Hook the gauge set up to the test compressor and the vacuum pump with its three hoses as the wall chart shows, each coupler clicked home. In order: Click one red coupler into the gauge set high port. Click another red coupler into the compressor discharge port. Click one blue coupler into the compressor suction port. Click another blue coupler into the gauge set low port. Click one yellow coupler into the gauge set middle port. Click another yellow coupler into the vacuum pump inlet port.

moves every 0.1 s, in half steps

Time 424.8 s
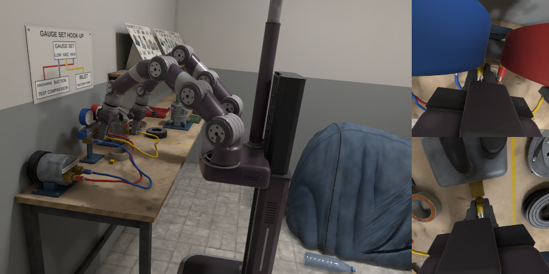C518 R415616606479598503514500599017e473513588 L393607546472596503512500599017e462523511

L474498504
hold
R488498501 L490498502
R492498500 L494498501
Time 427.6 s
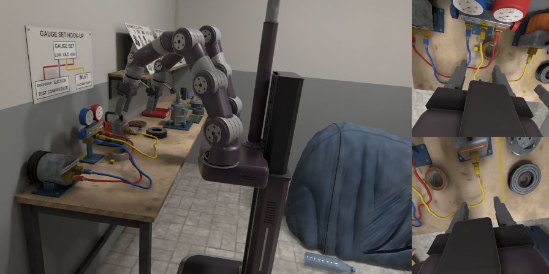C518 R436585603477597503514500599060e502491580 L415575543470595504513500599060e484498502

hold
hold
R504498499 L503496497
hold
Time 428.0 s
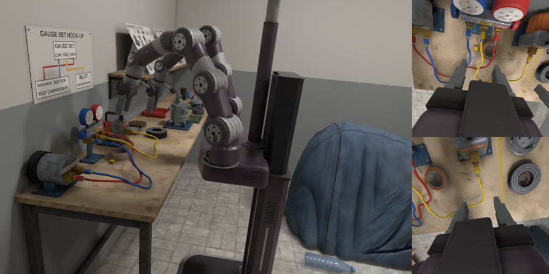C518 R436585603477597503514500599060e502491580 L415575543470595504513500599060e485498502

hold
hold
hold
hold
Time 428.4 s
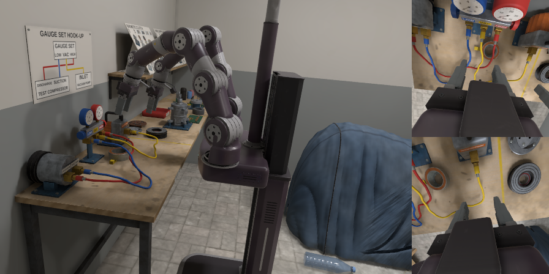C518 R436585603477597503514500599060e502491580 L415575543470595504513500599060e485498502

hold
hold
hold
hold
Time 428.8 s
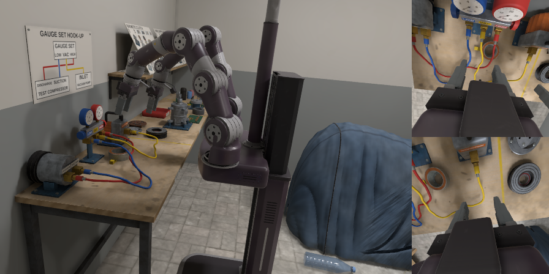C518 R436585603477597503514500599060e502491580 L415575543470595504513500599060e485498502

done
